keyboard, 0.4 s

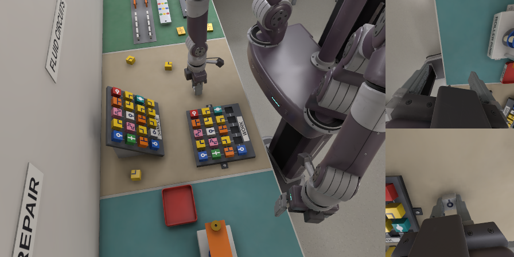R 0 846 738, 0 100 0, -31 0 95, 29. L 255 701 195, 0 100 1, -100 0 9, 94. Base. Camera 868, -2 84 54, 100 2 0

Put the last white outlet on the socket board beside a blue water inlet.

R> d3 r33 s5 e2 x29
